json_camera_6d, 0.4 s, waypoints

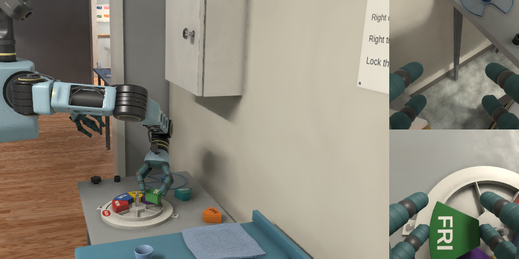R -133 193 1394, -10 89 -44, -99 -6 10, 47, tips 19 -32 131, 19 32 131, -19 33 131, -19 -33 131. L -423 -1 1858, 72 69 -3, -27 24 -93, 58, tips 19 37 131, 19 -37 131, -19 -37 131, -19 37 131. Base. Camera 1490, 3 -97 -26
{"right": {"position": [-0.133, 0.193, 1.394], "rotation": [-0.062, -0.448, -0.892, -0.993, -0.060, 0.099], "gripper": 0.047, "thumb": [0.019, -0.032, 0.131], "index": [0.019, 0.032, 0.131], "middle": [-0.019, 0.033, 0.131], "ring": [-0.019, -0.033, 0.131]}, "left": {"position": [-0.423, -0.001, 1.858], "rotation": [0.636, -0.680, -0.365, -0.272, 0.244, -0.931], "gripper": 0.058, "thumb": [0.019, 0.037, 0.131], "index": [0.019, -0.037, 0.131], "middle": [-0.019, -0.037, 0.131], "ring": [-0.019, 0.037, 0.131]}, "base": [0.000, 0.000, 0.000]}

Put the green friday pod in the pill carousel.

{"right": {"position": [-0.133, 0.195, 1.395], "rotation": [-0.048, -0.445, -0.894, -0.995, -0.058, 0.082], "gripper": 0.048, "thumb": [0.019, -0.032, 0.131], "index": [0.019, 0.032, 0.131], "middle": [-0.019, 0.029, 0.131], "ring": [-0.019, -0.030, 0.131]}, "left": {"position": [-0.423, 0.000, 1.857], "rotation": [0.635, -0.680, -0.367, -0.277, 0.243, -0.929], "gripper": 0.058, "thumb": [0.019, 0.037, 0.131], "index": [0.019, -0.037, 0.131], "middle": [-0.019, -0.037, 0.131], "ring": [-0.019, 0.037, 0.131]}, "base": [0.000, 0.000, 0.000]}
